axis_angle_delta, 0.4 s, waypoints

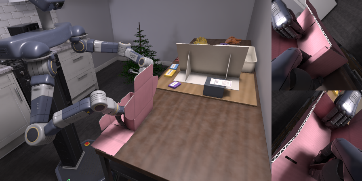R 455 -237 18, 19 -7 -98, 43 90 2, 0, tips 16 37 124, 21 49 125, 4 51 123, -13 49 121, -27 51 109. L 514 -46 21, 14 -1 -99, 32 95 4, 5, tips 16 -41 123, 21 -59 124, 4 -62 123, -12 -62 121, -27 -68 109. Base. Camera 639 -879 587, -16 86 -49, 99 14 -8

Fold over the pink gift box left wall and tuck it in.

right position: -0.1 -0.1 -1.5; rotation: -0.51 0.77 0.39 1.3; thumb: 0.1 2.1 -0.8; index: -0.1 -1.0 -0.4; middle: 0.0 -0.1 0.0; ring: 0.0 0.0 0.0; little: 0.0 0.0 0.0
left position: 0.0 -0.3 0.3; rotation: -0.97 -0.24 0.06 15.4; gripper: 0.0; thumb: -0.2 -0.8 -0.3; index: 0.0 0.2 -0.1; middle: 0.0 -0.3 0.1; ring: 0.0 0.1 0.0; little: 0.0 0.1 0.0
base: 0.0 0.0 0.0
